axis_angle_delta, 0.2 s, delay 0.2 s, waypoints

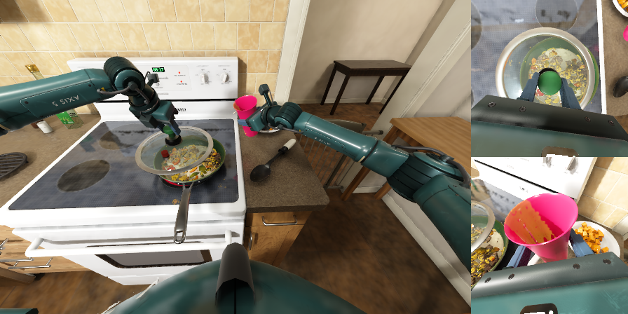R 689 -49 1063, 78 47 -41, 61 -73 31, 68. L 573 215 1074, 42 -10 -90, -26 -97 -1, 40. Base. Head 0 42. Camera 114 0 1369, 74 0 -67, 0 -100 0

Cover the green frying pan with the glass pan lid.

right position: 1.3 -3.5 -1.0; rotation: 0.69 0.45 -0.57 16.7; gripper: 6.3
left position: -0.1 -3.8 -0.7; rotation: -0.57 -0.52 -0.64 0.4; gripper: 3.4
base: 0.0 0.0 0.0
